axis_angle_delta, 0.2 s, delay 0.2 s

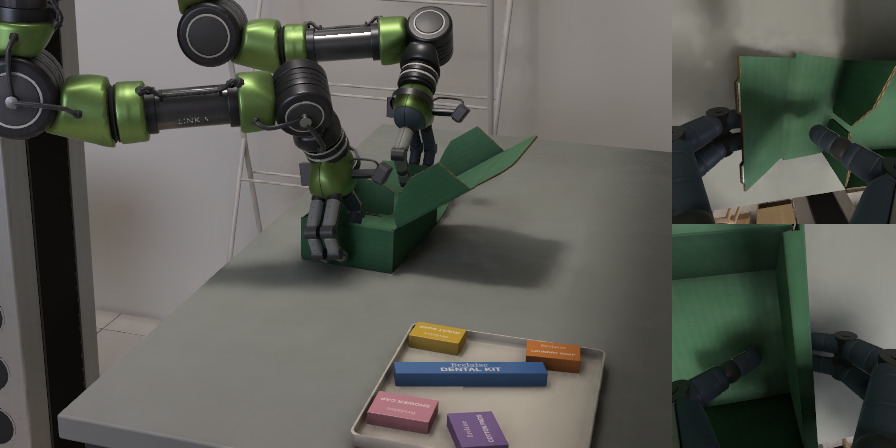R 408 -84 8, 16 -14 -98, -17 -98 11, 40, tips 0 -29 130, 12 28 131, -12 28 131. L 456 176 35, 2 -17 -99, -14 -98 16, 46, tips 0 32 129, 12 -31 131, -12 -31 131. Base. Camera 701 -1410 558, -21 91 -35, 97 23 2

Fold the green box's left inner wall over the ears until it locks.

right position: -0.1 -0.1 -0.9; rotation: -0.92 0.38 -0.06 1.4; gripper: 5.2; thumb: 0.0 -1.1 0.5; index: 0.0 0.1 0.0; middle: 0.0 -0.1 0.0
left position: -0.7 -5.2 4.4; rotation: -0.78 -0.60 -0.16 3.0; gripper: 4.5; thumb: 0.0 0.0 0.0; index: 0.0 0.0 0.0; middle: 0.0 0.0 0.0
base: 0.0 0.0 0.0
